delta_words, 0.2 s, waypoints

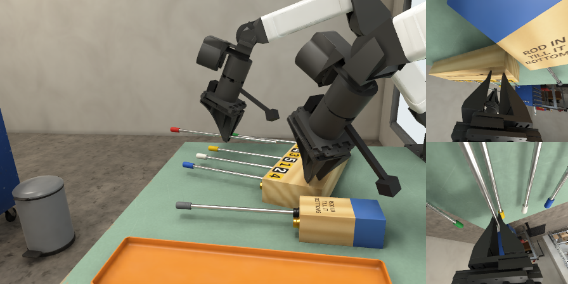R 21 274 818, -38 91 15, -50 -7 -86, 7. L 166 268 556, -23 79 57, -93 0 -38, 22. Camera 331, -2 33 94, 100 5 0

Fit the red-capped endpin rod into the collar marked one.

R right 12 down 6 away 29 tipaway 2 tipright 1 close 7 L right 0 open 1
